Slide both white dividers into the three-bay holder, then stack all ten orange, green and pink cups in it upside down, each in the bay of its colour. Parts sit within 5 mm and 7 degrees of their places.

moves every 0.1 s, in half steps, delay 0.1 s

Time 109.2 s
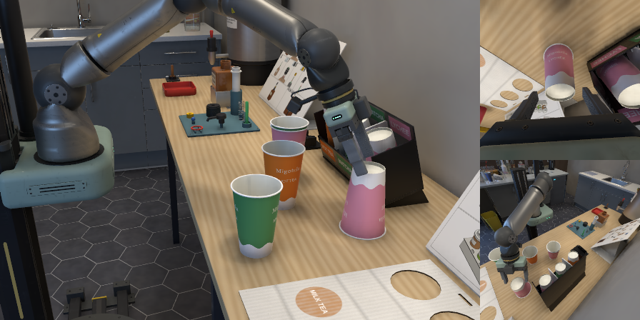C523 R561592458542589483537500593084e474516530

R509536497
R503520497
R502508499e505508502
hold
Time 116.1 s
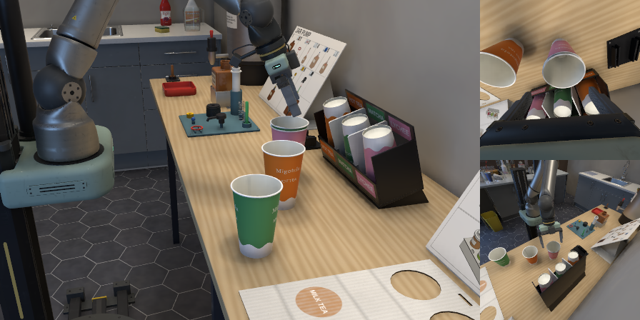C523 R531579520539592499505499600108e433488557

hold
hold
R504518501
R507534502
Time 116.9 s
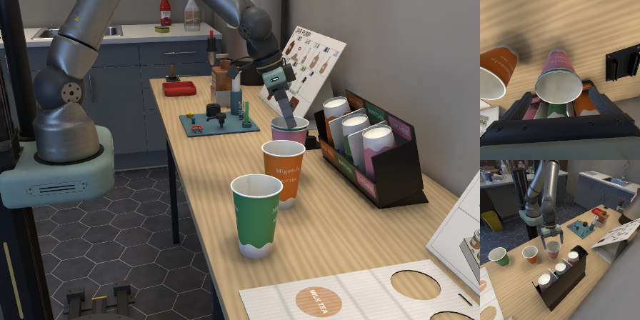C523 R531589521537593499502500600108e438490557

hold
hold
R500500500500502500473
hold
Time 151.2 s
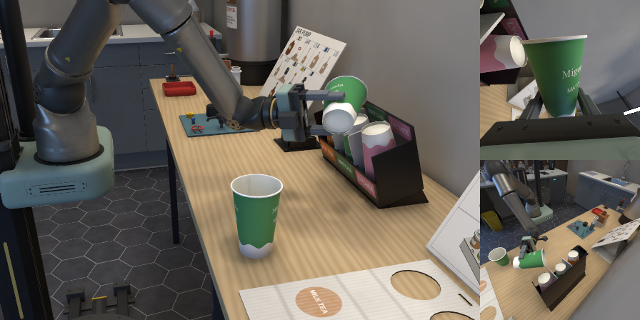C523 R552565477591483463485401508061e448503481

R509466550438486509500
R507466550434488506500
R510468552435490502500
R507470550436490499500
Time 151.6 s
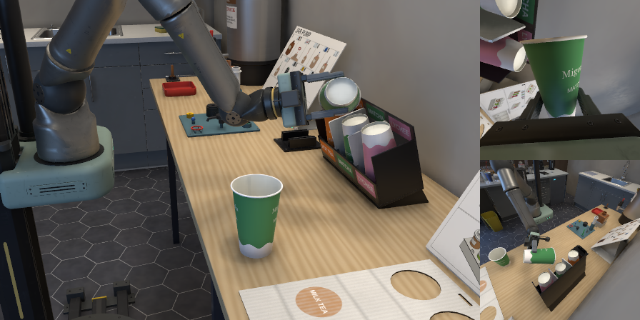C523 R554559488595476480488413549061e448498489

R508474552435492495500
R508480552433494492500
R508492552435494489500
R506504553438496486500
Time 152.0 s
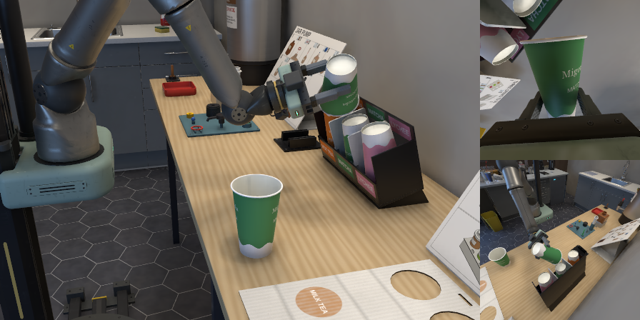C523 R556554499594466501481449584061e451498494

R506516553438498481500
R510522552441500478500
R522520539461500484500
R533516527480500492500
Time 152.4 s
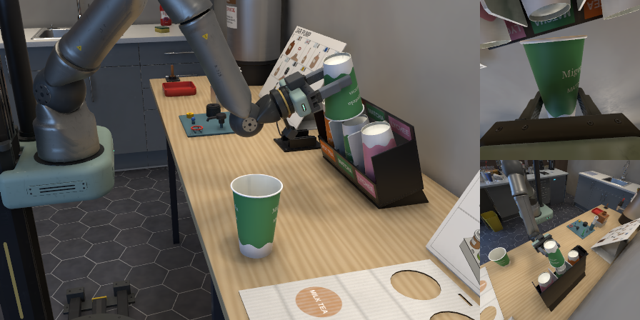C523 R559557511588457520476496597061e460505498

R521508512492500496500
hold
R500500500500500500500
hold
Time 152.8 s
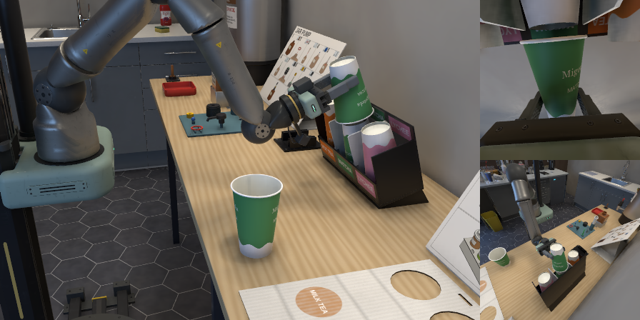C523 R561558513587457522476500597061e463507498

R501502502
R504514501
R513532502
R521552505
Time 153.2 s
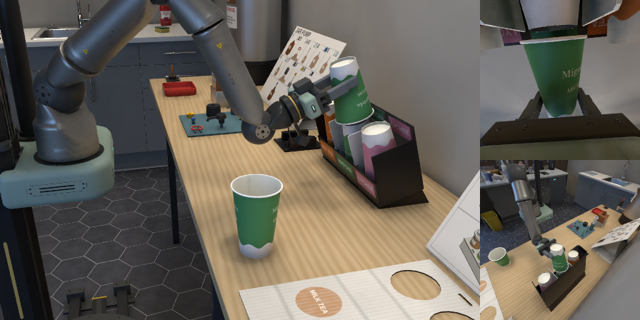C523 R563562513587457522476500597061e465510498

R522564507498500501500e538554489
R523566505
R520560503
R515546505
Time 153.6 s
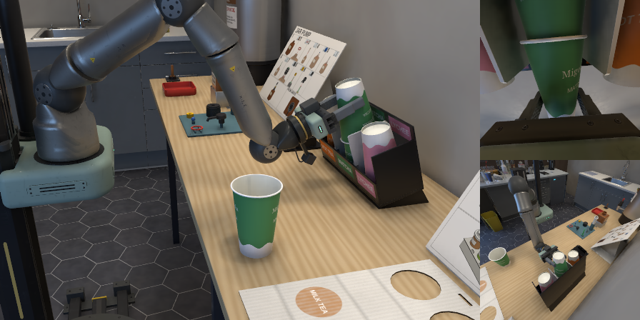C523 R567574514588457522476501597061e473522496

R510528503
R504512501
R503506501500500500517
hold
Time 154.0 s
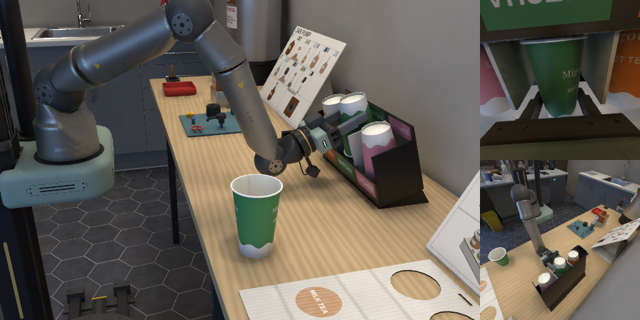C523 R569580515588457522476501597064e475526496

R500500500
hold
hold
hold
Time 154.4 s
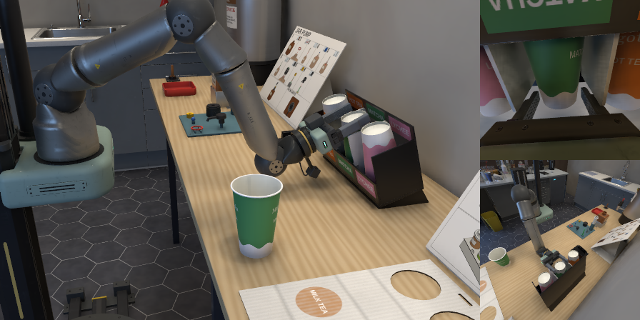C523 R569580515588457522476501597078e475526496

R479490495500502500500
R459480485501506502500
R449468463501522508500
R448464444499542515503
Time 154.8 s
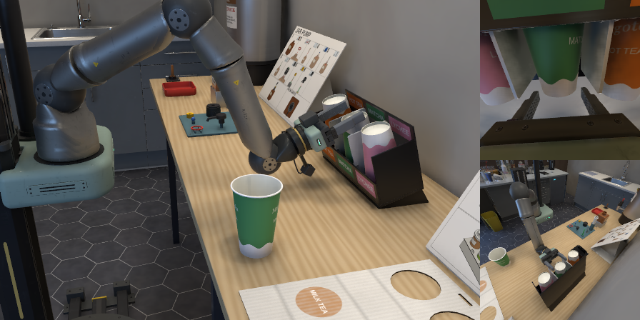C523 R562576511590460515484500599078e470518496

R448478436498554520500
R448498431501558521504
R449510427505560521500
R446514426507562521504
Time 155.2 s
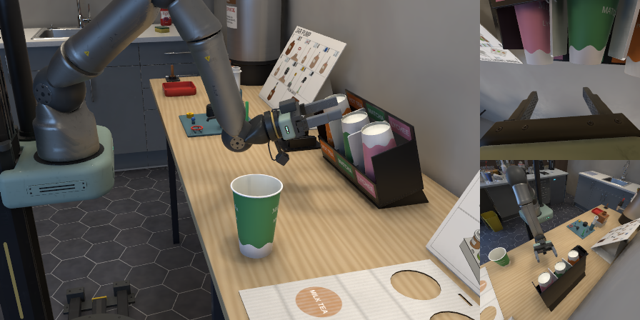C523 R552574498594472480521500598085e462506499

R444516426509562520500
R443518429511562519504
R441518430513562519500
R439516430517562517504e487490500
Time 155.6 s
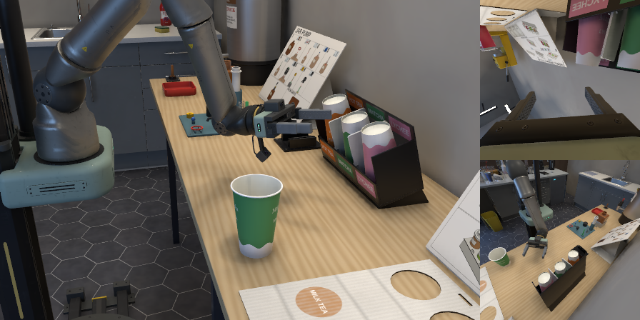C523 R537578480574491433567500574093e459501501

R437516431520564514500e491494493
R438516433519564512505e495498491
R438518437520562510500e496502489
R433518437522562507503e496504482
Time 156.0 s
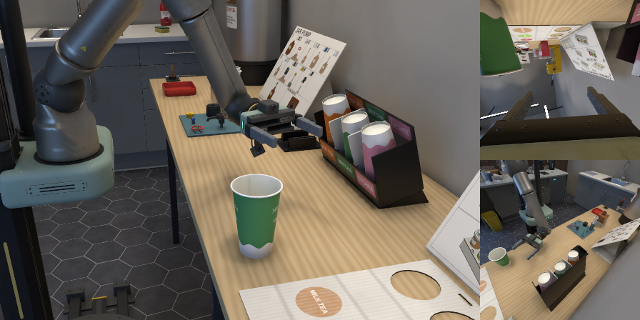C523 R525581467541506409591500541102e457501499

R434516440523560505500e498506477
R440514445522558503500e497508473
R451512458517546500500
R467510471511532500500
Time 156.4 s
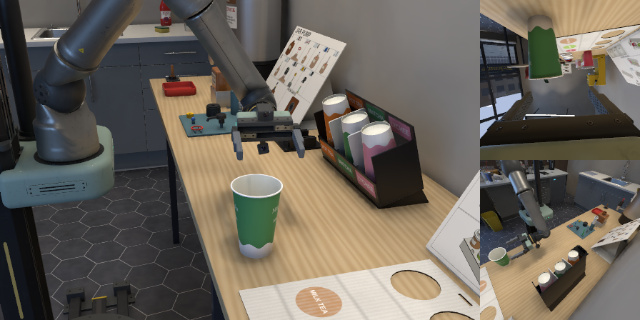C523 R511584454498522403600500498105e456502494

R483504487506516500500
R494500496502506499500
hold
hold
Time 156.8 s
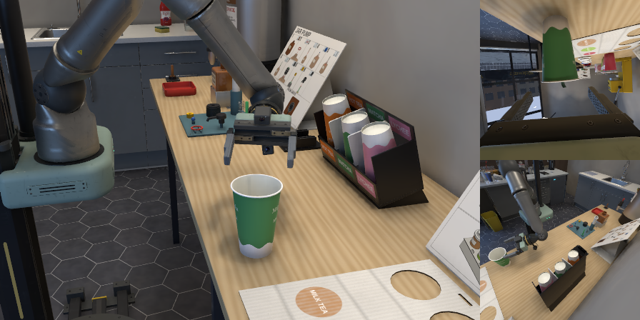C523 R508585451487526404599500487105e456503493

R500514487
R499528473
R497536463
R495538461
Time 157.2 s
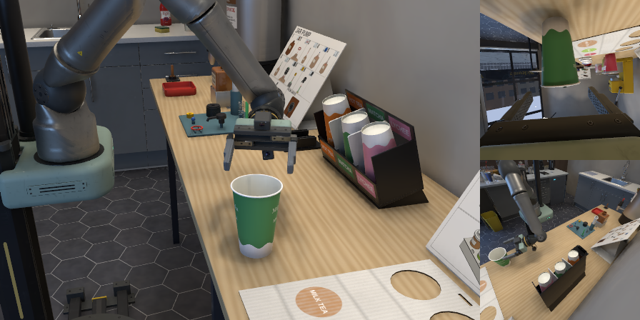C523 R508590446487526404599500487105e458506491

R497540461
R497540461
R496534465500498500500e506522475
R495526474
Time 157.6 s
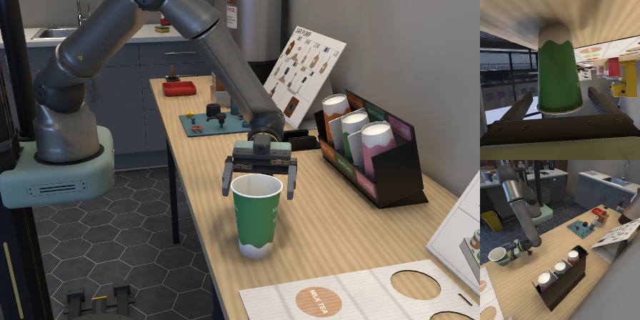C523 R507598438488526404599500487105e460511485

R497516486
R501506496
hold
R500500500500500500465
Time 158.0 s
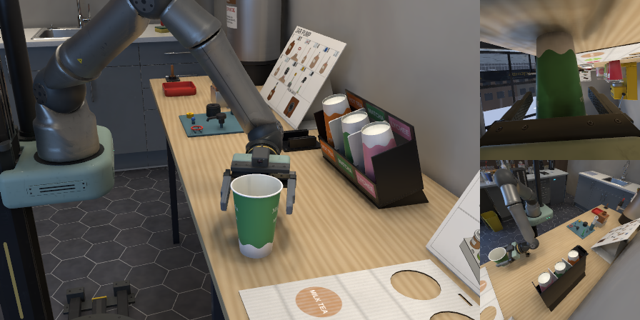C523 R507600436488526404599500488105e460512484

hold
hold
hold
hold
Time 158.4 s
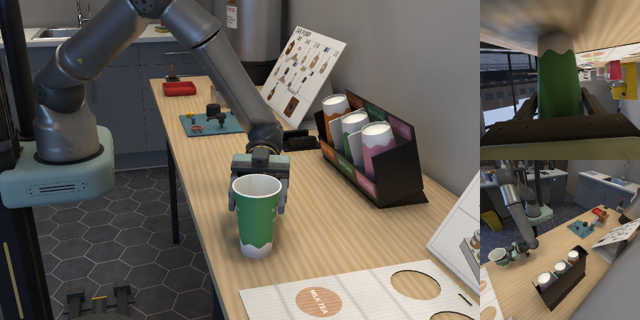C523 R507600436488526404599500488073e460512484

hold
R500500500500500500497
hold
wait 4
R502484499508498499500
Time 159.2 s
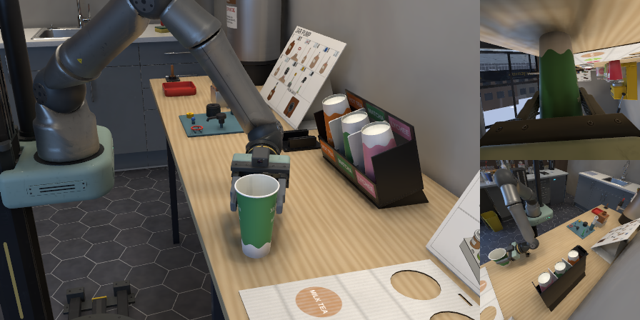C523 R507600436488526404599500488070e460512484

R502480499510496499500
hold
hold
R502496499502498499500
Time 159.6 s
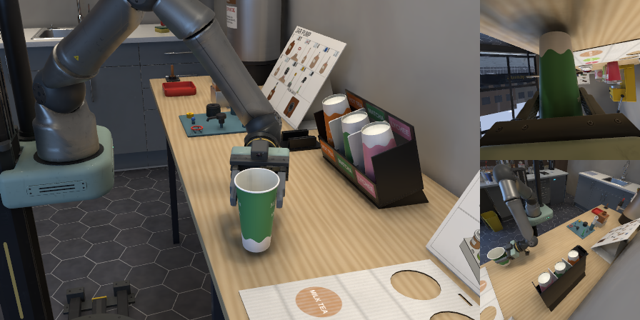C523 R507598436490530405599500489070e457509484

R502490499510496499500
R504492499532490499500
R506498498551482499500
R507504502559478498500
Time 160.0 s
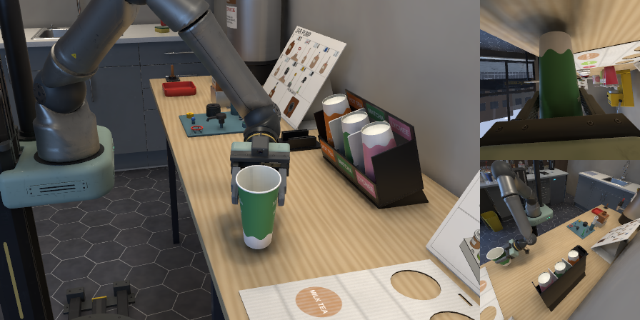C523 R508596435497550414600501497070e447501483

R510512505562476501500e420464471
R510518505563476503500e430484457
R506524504561476506500e443504446
R506530506563476510500e452526430
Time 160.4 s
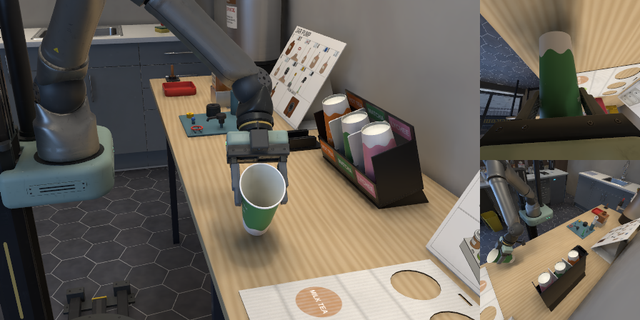C523 R509600437508584446599501516070e432497474

R505534507562476512500e464550415
R503534508560476515500
R501536508559478517500
R500542506555480519500
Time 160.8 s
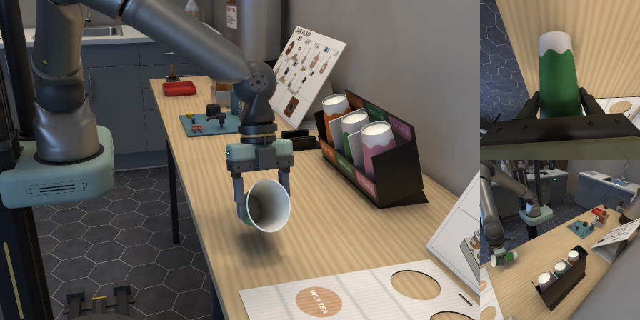C523 R510606438505599485595501532070e427511456

R498544507546482518500
R498540505527488510500
R499534503510496503500
R500520500
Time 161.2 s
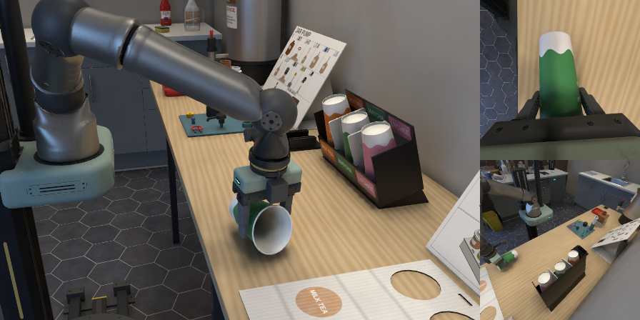C523 R510615439495599512591499542070e430525447

R500508500498500501526
R500502500
R500500500500500500500
hold
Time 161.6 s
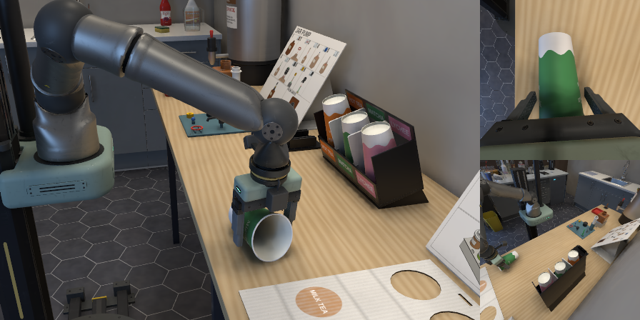C523 R510617439494599512591500542096e431525447

hold
hold
hold
hold
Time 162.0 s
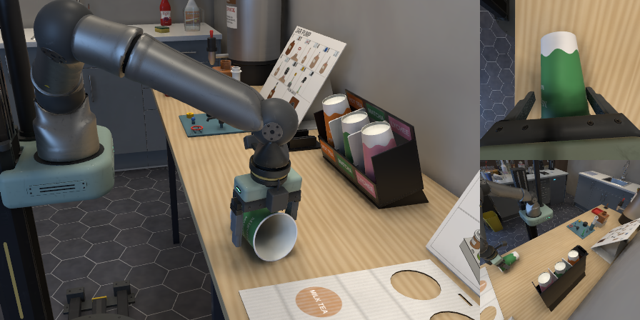C523 R510617439494599512591500542096e430525447

hold
hold
R498478505
R496452508
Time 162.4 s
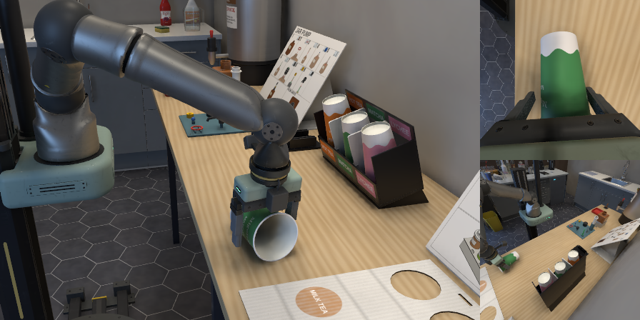C523 R510615440494599512591500542096e430524448

R493424511
R493412517497500499500
R487434530478502491500
R481468543458502483497
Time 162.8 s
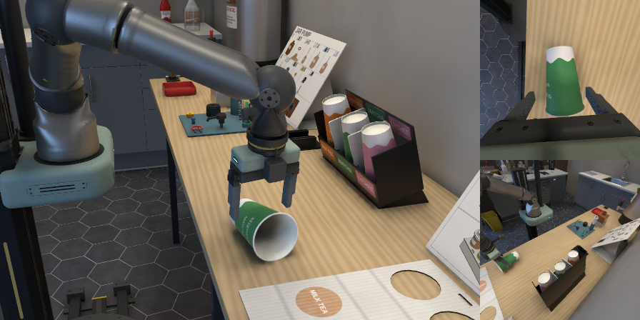C523 R508600442496600509591500542096e424512454

R477494550448500478500
R477510548447500476500
R479514543457498479500
R485512531471498485500
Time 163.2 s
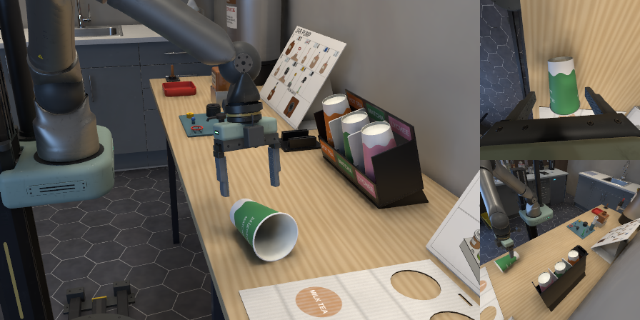C523 R503600454515593468591500542093e421492474

R493508515485500493500
hold
hold
hold
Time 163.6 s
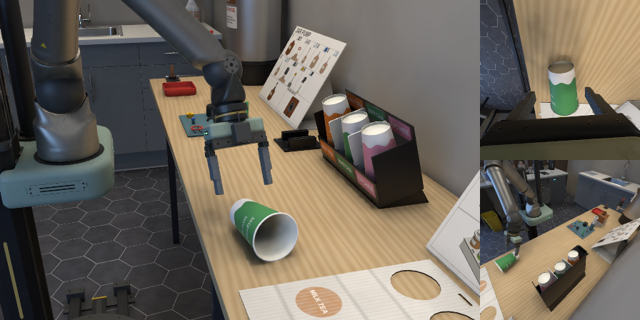C523 R502601456518590461591500542093e422490479

R499500496502500493500
R496500495503498484500
R492500494505496477500
R490502495510496473500
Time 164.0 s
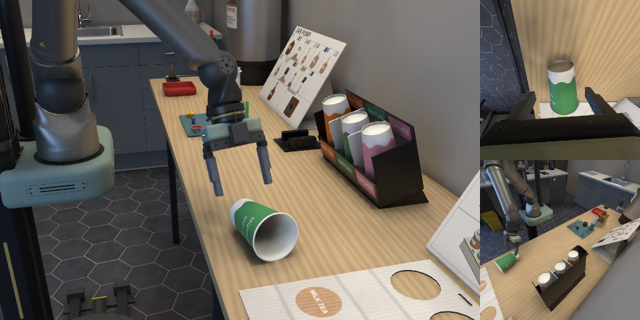C523 R501601455526589463590492543093e418487480

R490506495513494472500
R494510496516494473497
R505524496515496482500
R514540493509496490496
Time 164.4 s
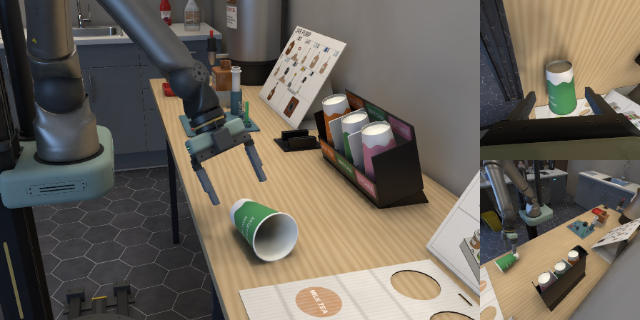C523 R500604454545585474584469544090e414487479

R523550492505498496500
R523552494
R521544495
R515534495
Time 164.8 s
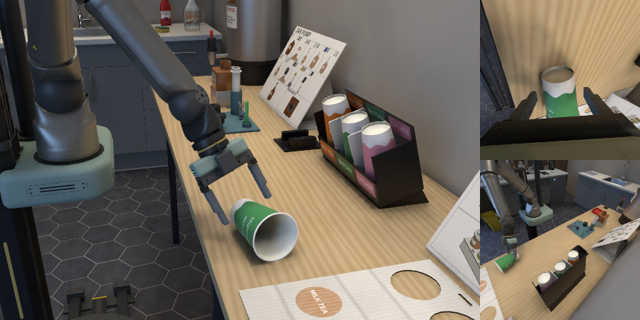C523 R505614453547585477583466544088e419495468

R509520497
Re497514484
hold
hold
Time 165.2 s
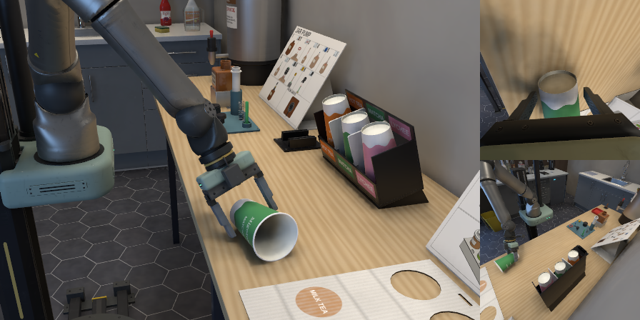C523 R506617452547585477583466544088e420499465

hold
R500500500500500500472
hold
hold
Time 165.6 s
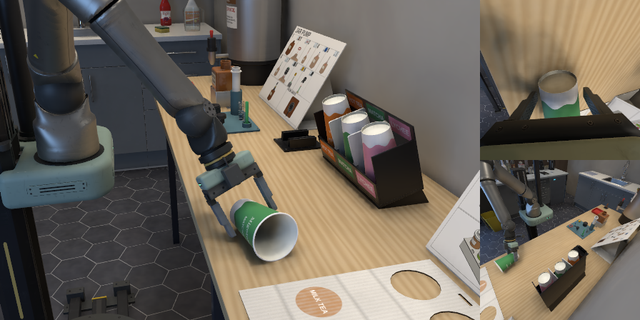C523 R506617452547585477583466544067e420499465

hold
hold
hold
R500500500500500500496
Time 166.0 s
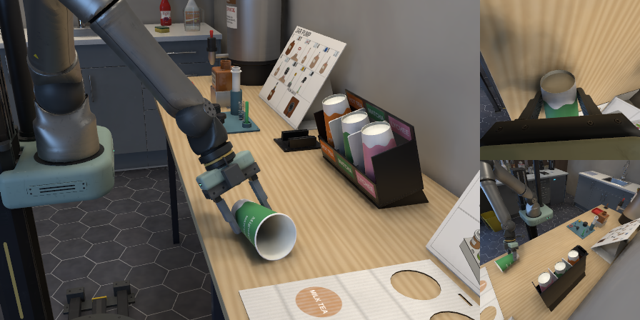C523 R506617452547585477583466544061e420499465

hold
hold
R500500500500500500496
R500500500500500500490
hold
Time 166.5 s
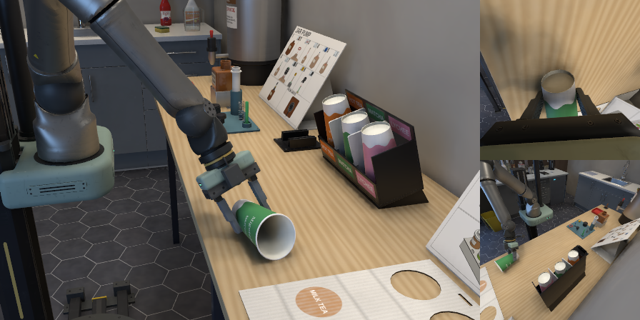C523 R506617452547585477583466544056e420499465

R500500500500500500503
hold
hold
R505478507502502495500
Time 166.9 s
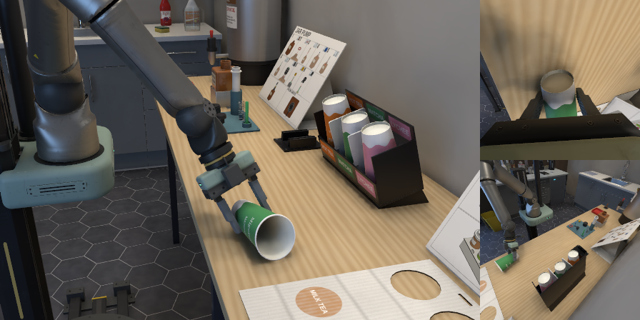C523 R507617453547585477583466544060e420499465

R514454516505502490500
R530436532514506478497
R549428549522508467509e454502482
R556422557530508464500e447518464
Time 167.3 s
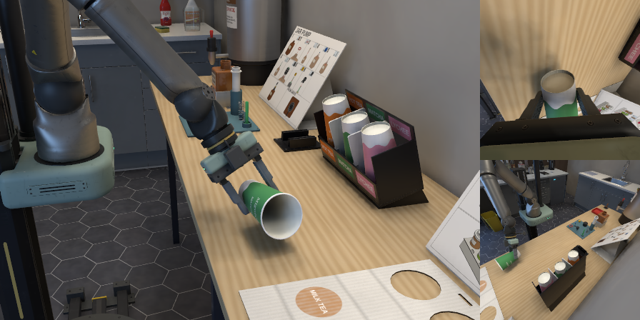C523 R513604459559579483578449536060e413495467

R557420559538506463490
R557420560543504466500
R555418559547502471500
R554418562553498475503
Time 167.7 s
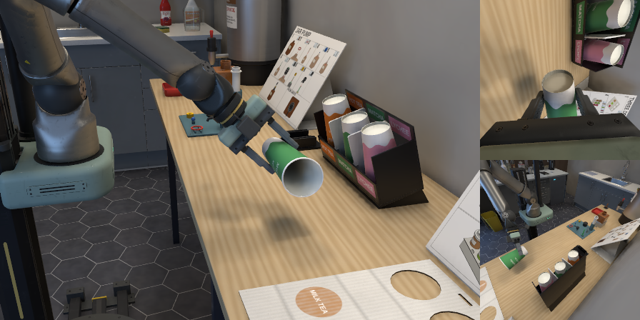C523 R525586473576565503564424512055e405500459

R552420564556496478500
R552420562558494484500
R552418562562490489500
R550420563562488495500
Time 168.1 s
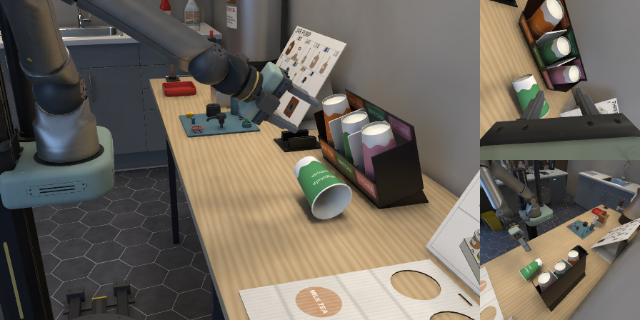C523 R537568487582547532554419478059e411495467

R545428556561486500500
R541436557561482506500
R539448556561480510500
R540466554558480515500
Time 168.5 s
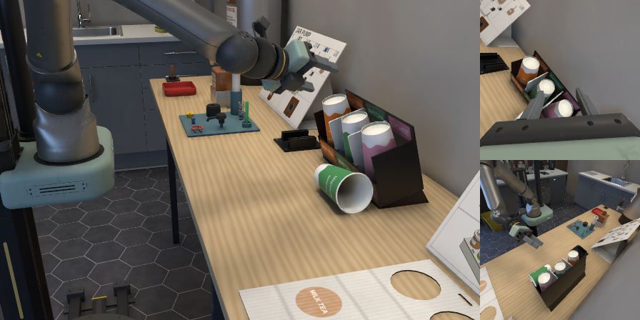C523 R547553502573526563564443449059e421497468

R538486553555478519500
R536512553552476522500
R536532547547476524500
R539532533529484517500
